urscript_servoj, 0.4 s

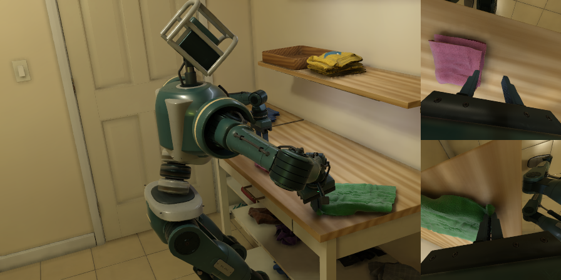R joints 62 86 -90 133 70 -48 -38, 329 -264 809, 24 32 -92, -97 8 -23, 4. L joints 54 58 -59 120 74 -95 56, 389 242 852, 2 -4 -100, -1 100 -4, 49. Torso joints 347. Base. Camera -376 -1358 1524, 30 89 -33, 93 -35 -9
servoj([1.0841, 1.5034, -1.5763, 2.3272, 1.2145, -0.8323, -0.6554]) # right
rq_move(246) # right
servoj([0.9355, 1.0182, -1.0338, 2.0883, 1.2900, -1.6604, 0.9703]) # left
rq_move(140) # left
set_torso([0.347])
set_base([0.000, 0.000, 0.0000])

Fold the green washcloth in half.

servoj([1.0844, 1.5031, -1.5763, 2.3266, 1.2164, -0.8327, -0.6587]) # right
rq_move(255) # right
servoj([0.9733, 0.9491, -1.0549, 2.1003, 1.2630, -1.6785, 0.8275]) # left
rq_move(147) # left
